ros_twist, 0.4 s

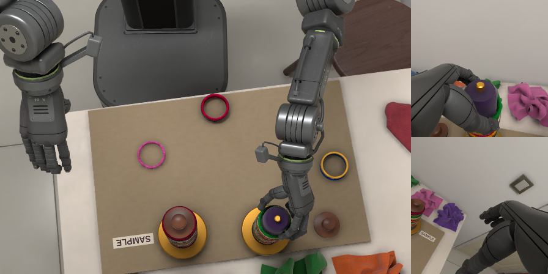R 563 -80 469, 0 0 -100, 100 0 0, 81, tips 13 -10 103, 18 89 104, 3 90 105, -11 90 102, -24 88 86. L 664 264 196, 41 -48 -78, -81 -59 -7, 56, tips 14 -5 104, 20 -72 106, 6 -77 105, -8 -34 50, -18 -34 45. Camera 802 122 1370, -25 1 -97, 2 100 1

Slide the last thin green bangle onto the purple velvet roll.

right_twist: {linear: {x: 0.000, y: 0.000, z: 0.000}, angular: {x: 0.00, y: 0.00, z: 0.00}}
right_gripper: {position: 0.081}
right_thumb: {thumb_x: 0.000, thumb_y: 0.000, thumb_z: 0.000}
right_index: {index_x: 0.000, index_y: 0.000, index_z: 0.000}
right_middle: {middle_x: 0.000, middle_y: 0.000, middle_z: 0.000}
right_ring: {ring_x: 0.000, ring_y: 0.000, ring_z: 0.000}
right_little: {little_x: 0.000, little_y: 0.000, little_z: 0.000}
left_twist: {linear: {x: -0.007, y: 0.007, z: 0.011}, angular: {x: 0.00, y: 0.00, z: 0.00}}
left_gripper: {position: 0.069}
left_thumb: {thumb_x: 0.000, thumb_y: 0.022, thumb_z: 0.000}
left_index: {index_x: 0.000, index_y: -0.020, index_z: 0.000}
left_middle: {middle_x: 0.000, middle_y: -0.018, middle_z: -0.001}
left_ring: {ring_x: 0.000, ring_y: 0.000, ring_z: 0.003}
left_little: {little_x: -0.001, little_y: 0.000, little_z: 0.003}
